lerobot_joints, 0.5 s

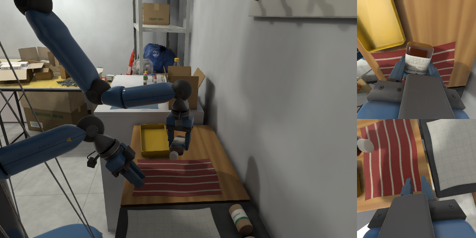R joints -27 -14 117 -17 -70 28, 449 -97 60, 60 0 -80, -1 -100 0, 26. L joints -15 29 75 -1 -103 86, 588 86 80, 1 1 -100, 95 -32 0, 54. Torso joints 702. Base. Camera 510 -699 540, 8 91 -40, 100 -7 4
{"right_j1.pos": -27.0, "right_j2.pos": -14.2, "right_j3.pos": 116.9, "right_j4.pos": -17.0, "right_j5.pos": -70.1, "right_j6.pos": 28.5, "right_grip.pos": 27, "left_j1.pos": -14.5, "left_j2.pos": 28.6, "left_j3.pos": 74.9, "left_j4.pos": -0.6, "left_j5.pos": -103.3, "left_j6.pos": 85.9, "left_grip.pos": 58, "t1.pos": 702.3, "forward.pos": 0.0, "left.pos": 0.0, "turn_left.pos": 0.0}

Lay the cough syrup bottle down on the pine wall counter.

{"right_j1.pos": -34.1, "right_j2.pos": -15.4, "right_j3.pos": 111.9, "right_j4.pos": -23.4, "right_j5.pos": -63.7, "right_j6.pos": 38.4, "right_grip.pos": 27, "left_j1.pos": -23.1, "left_j2.pos": 25.0, "left_j3.pos": 76.7, "left_j4.pos": 0.0, "left_j5.pos": -101.7, "left_j6.pos": 111.2, "left_grip.pos": 49, "t1.pos": 702.3, "forward.pos": 0.0, "left.pos": 0.1, "turn_left.pos": 0.0}
